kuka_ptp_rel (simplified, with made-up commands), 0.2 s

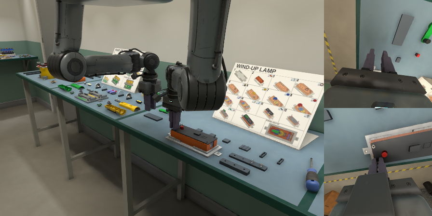R joints 0 0 -50 89 1 -88 50, 291 55 862, 0 1 -100, -1 -100 -1, 8. L joints -19 -3 5 111 -33 -92 -62, 314 224 892, 0 0 -100, 100 1 0, 23. Torso joints 608. Base. Camera -362 -514 1245, 67 66 -34, 70 -71 0

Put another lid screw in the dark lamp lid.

R: PTP_REL {A1 -0.09, A2 0.08, A3 -0.36, A4 0.12, A5 0.15, A6 0.00, A7 0.22}
R: GRIP(0.0)
